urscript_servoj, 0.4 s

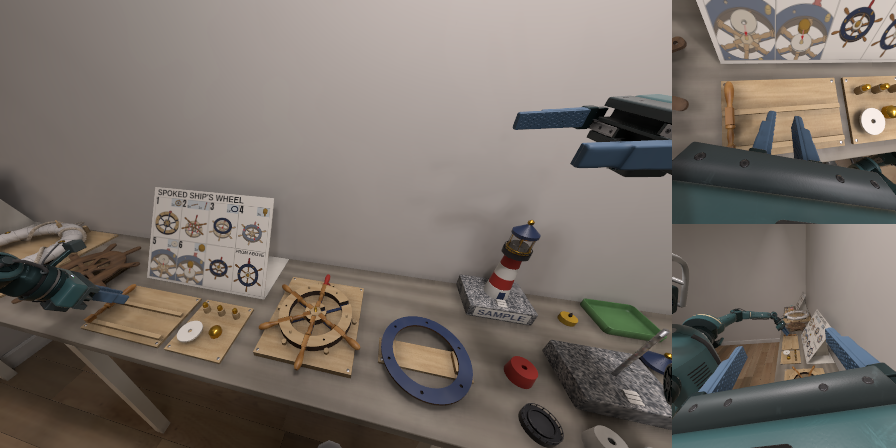R joints 48 46 14 108 -54 86 -26, 373 -246 486, 19 98 -7, 97 -18 13, 110. L joints 74 75 -87 65 -60 53 -53, 526 538 81, 48 -29 -83, -50 -86 1, 23. Torso joints 382. Base. Camera 119 -2 526, 86 -2 -51, -2 -100 0
servoj([0.8349, 0.8054, 0.2428, 1.8918, -0.9478, 1.5031, -0.4527]) # right
rq_move(0) # right
servoj([1.2882, 1.3166, -1.5265, 1.1337, -1.0517, 0.9255, -0.9277]) # left
rq_move(201) # left
set_torso([0.382])
set_base([0.000, 0.000, 0.0000])

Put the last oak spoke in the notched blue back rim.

servoj([1.1930, 1.2909, -1.4828, 0.9209, -0.9200, 0.8104, -0.9513]) # left
